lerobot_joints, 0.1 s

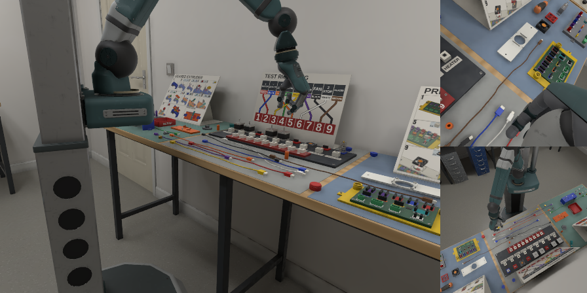R joints 32 23 106 38 41, 502 -237 193, -2 48 -88, 33 -83 -46, 10, tips 15 28 124, 15 64 125, 6 44 74. Torso joints 641. Base. Camera -56 -866 297, 45 85 -27, 88 -46 3
{"j1.pos": 32.0, "j2.pos": 23.1, "j3.pos": 106.4, "j4.pos": 38.0, "j5.pos": 41.4, "grip.pos": 11, "thumb_x.pos": 15.3, "thumb_y.pos": 28.4, "thumb_z.pos": 124.4, "index_x.pos": 15.3, "index_y.pos": 64.1, "index_z.pos": 125.3, "middle_x.pos": 6.2, "middle_y.pos": 43.6, "middle_z.pos": 74.0, "t1.pos": 641.5, "forward.pos": 0.0, "left.pos": 0.0, "turn_left.pos": 0.0}

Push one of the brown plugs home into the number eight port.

{"j1.pos": 31.5, "j2.pos": 25.7, "j3.pos": 103.2, "j4.pos": 43.8, "j5.pos": 50.0, "grip.pos": 0, "thumb_x.pos": 15.3, "thumb_y.pos": 33.4, "thumb_z.pos": 123.4, "index_x.pos": 15.3, "index_y.pos": 59.1, "index_z.pos": 124.3, "middle_x.pos": 6.2, "middle_y.pos": 42.6, "middle_z.pos": 74.0, "t1.pos": 641.4, "forward.pos": -0.1, "left.pos": 0.0, "turn_left.pos": 0.0}
